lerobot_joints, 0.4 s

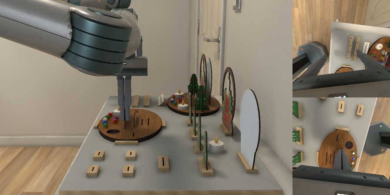R joints 67 40 -75 111 -106 96 3, 549 -189 63, -1 0 -100, -91 41 1, 2. L joints 83 27 -85 91 -96 93 -37, 649 122 136, 0 0 -100, 98 -17 0, 128. Torso joints 713. Camera 247 -1041 343, 39 89 -24, 92 -40 -2
{"right_j1.pos": 67.0, "right_j2.pos": 39.8, "right_j3.pos": -75.4, "right_j4.pos": 111.2, "right_j5.pos": -106.2, "right_j6.pos": 95.8, "right_j7.pos": 2.8, "right_grip.pos": 2, "left_j1.pos": 83.3, "left_j2.pos": 27.3, "left_j3.pos": -84.5, "left_j4.pos": 90.7, "left_j5.pos": -96.1, "left_j6.pos": 92.5, "left_j7.pos": -37.0, "left_grip.pos": 100, "t1.pos": 713.4}

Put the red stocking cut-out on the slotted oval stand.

{"right_j1.pos": 66.3, "right_j2.pos": 39.8, "right_j3.pos": -75.9, "right_j4.pos": 111.6, "right_j5.pos": -107.7, "right_j6.pos": 95.2, "right_j7.pos": 3.3, "right_grip.pos": 0, "left_j1.pos": 83.4, "left_j2.pos": 27.3, "left_j3.pos": -84.5, "left_j4.pos": 90.7, "left_j5.pos": -96.1, "left_j6.pos": 92.5, "left_j7.pos": -37.0, "left_grip.pos": 100, "t1.pos": 713.0}
